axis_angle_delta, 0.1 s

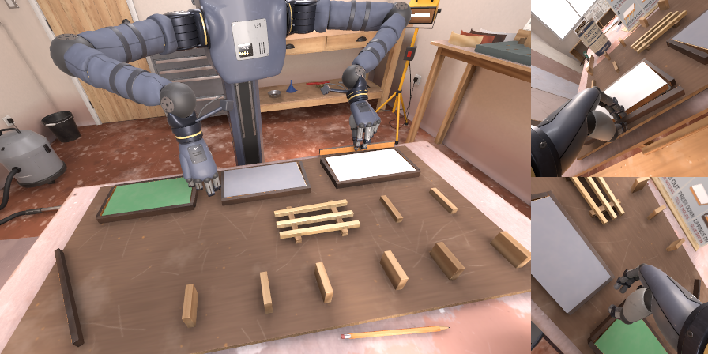R 499 -274 79, -43 -4 -90, 90 9 -43, 31, tips 15 24 125, 24 70 125, 6 70 125, -10 40 66, -21 39 59. L 485 218 46, 14 -3 -99, -97 21 -14, 5, tips 15 -36 124, 24 -56 125, 6 -57 125, -10 -43 56, -22 -42 51. Base. Camera 1025 -285 482, -74 24 -63, 36 93 -6

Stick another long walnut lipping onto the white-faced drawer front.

right position: 0.0 0.0 0.0; gripper: 3.0; thumb: 0.0 0.0 0.0; index: 0.0 0.0 0.1; ring: 0.0 0.0 0.0; little: 0.0 0.0 0.0
left position: -0.3 -0.3 -1.2; rotation: -0.48 0.55 -0.68 0.4; gripper: 0.0; thumb: 0.2 -1.3 -0.4; index: -0.1 0.8 -0.3; middle: 0.0 0.5 -0.2; ring: 0.0 0.0 0.0; little: 0.0 0.0 0.0
base: 0.0 0.0 0.0
